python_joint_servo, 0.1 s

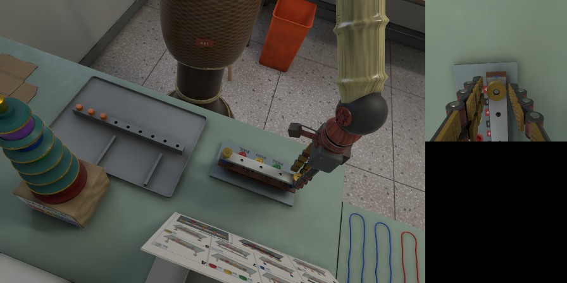R joints -24 47 26 61 0 46 -51, 688 292 109, -1 0 -100, 96 -27 -1, 36. Torso joints 340. Base. Camera 1016 -1 743, -53 8 -84, -6 99 13
arm.servo_j([-0.414, 0.819, 0.451, 1.073, 0.008, 0.800, -0.885])
arm.gripper.move(0.036)
torso.move(0.340)
base.move(0.000, 0.000, 0.000)

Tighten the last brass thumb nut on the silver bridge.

arm.servo_j([-0.416, 0.820, 0.451, 1.072, 0.004, 0.801, -1.387])
